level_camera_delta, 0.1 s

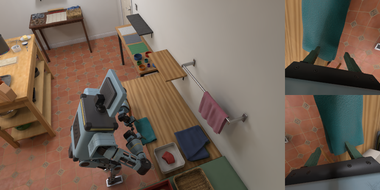R -80 1574 867, 49 85 18, 80 -53 28, 78. L -147 1573 1057, 49 86 18, -81 52 -29, 78. Base. Camera 2349, -3 73 68, 100 4 0

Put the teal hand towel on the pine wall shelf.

R502504501505500487497 L500505500506500486500
